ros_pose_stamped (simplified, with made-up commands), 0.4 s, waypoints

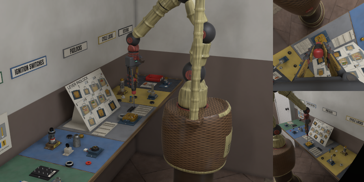R 410 -27 242, -1 0 -100, 41 91 -1, 31. Base. Camera -412 1736 892, 39 -86 -34, -91 -41 0
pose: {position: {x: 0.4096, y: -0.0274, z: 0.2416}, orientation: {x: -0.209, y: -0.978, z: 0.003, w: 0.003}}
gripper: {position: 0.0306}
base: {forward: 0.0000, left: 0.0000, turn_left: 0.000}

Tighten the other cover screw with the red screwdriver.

pose: {position: {x: 0.4101, y: -0.0153, z: 0.2414}, orientation: {x: 0.163, y: -0.987, z: -0.001, w: -0.001}}
gripper: {position: 0.0216}
